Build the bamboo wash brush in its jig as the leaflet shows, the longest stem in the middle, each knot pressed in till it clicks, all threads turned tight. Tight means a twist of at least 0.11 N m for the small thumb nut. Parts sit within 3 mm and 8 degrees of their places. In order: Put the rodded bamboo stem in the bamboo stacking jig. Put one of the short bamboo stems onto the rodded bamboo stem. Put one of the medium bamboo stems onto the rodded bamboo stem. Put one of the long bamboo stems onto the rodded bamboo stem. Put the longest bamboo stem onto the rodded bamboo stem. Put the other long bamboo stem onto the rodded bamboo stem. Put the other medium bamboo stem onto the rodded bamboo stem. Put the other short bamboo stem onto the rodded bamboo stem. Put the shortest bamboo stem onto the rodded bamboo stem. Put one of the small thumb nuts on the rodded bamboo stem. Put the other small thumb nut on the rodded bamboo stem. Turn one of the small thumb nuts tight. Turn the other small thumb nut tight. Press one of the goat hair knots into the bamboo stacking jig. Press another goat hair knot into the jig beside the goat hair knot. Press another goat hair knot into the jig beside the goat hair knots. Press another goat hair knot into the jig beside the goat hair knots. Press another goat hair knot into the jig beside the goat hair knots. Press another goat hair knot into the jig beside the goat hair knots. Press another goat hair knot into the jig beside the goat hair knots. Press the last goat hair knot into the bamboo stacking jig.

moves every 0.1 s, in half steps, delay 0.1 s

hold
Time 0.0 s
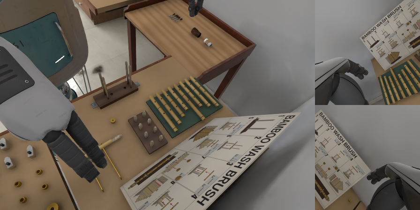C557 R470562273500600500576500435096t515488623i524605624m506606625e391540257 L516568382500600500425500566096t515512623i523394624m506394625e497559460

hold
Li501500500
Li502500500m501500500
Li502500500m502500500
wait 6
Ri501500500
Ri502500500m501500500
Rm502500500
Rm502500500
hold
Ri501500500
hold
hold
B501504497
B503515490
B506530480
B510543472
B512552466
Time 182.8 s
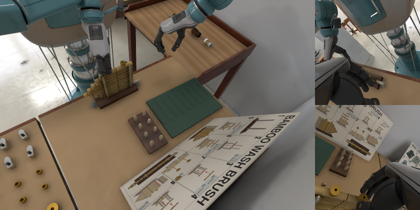C557 R463610352500600499529500404015t515532624i523562626m507561625e408552323 L514604375500600500599500513024t515472624i524434625m506434625e537541443

R499498498501398502500
R497498500503388500500
R499498498502386499500t499500499m500499499
R499500498502386499500
R499500498501396502500e435460484
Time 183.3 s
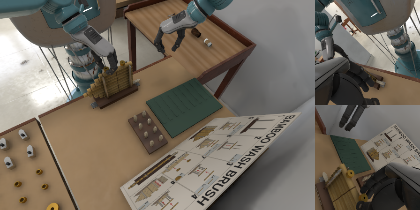C557 R462610352499600499596501473015t515531623i523562626m507560624e386542312 L514603375500600500599500513024t515472624i524434625m506434625e537541443

R499498498503410500500
R500498500502418499500t500501500e491442502
R500500500502428499500m500499500
R502498499502440499500e519464508
R503498498502448499500e504514499
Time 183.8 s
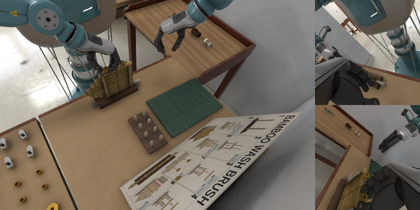C557 R462609352499600499590501543014t515532623i523563626m507560624e384529312 L514604375500600500599500513024t515472624i524434625m506434625e537540443

R502500499500448500500m500499500e495556494
R500500500500438500500e496584495
R500500500500420500500e515590504
R500500500501406502500
R501500502501394502500m500501500
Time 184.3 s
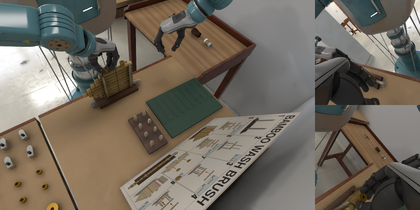C557 R463609351499600500546501589014t515532623i523563626m507559624e387547313 L514603375500600500599500513024t515472624i524434625m506434625e537540443

R501500502500388500500
R501502502500386500500e597506542
R500502500500386500500
R502500499497386500500e594484555
R500500500497388500500t500500501i501495499m500498501
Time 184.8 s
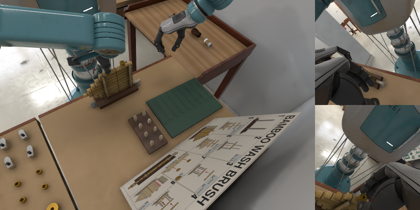C557 R463609352500600501446499584015t515532623i523563626m507560624e411549325 L514603375500600500599500512024t515472624i524434625m506434625e537540443

R500500500497386500500t500501501i501494499m500497501
R502502499496396501500t500498501i501497500m500499501
R503502498496438501500t501503499m500500499
R500502497496488501500t501507498i499497498m500499498
R499502496497546500500t501509497i498495497m500498498
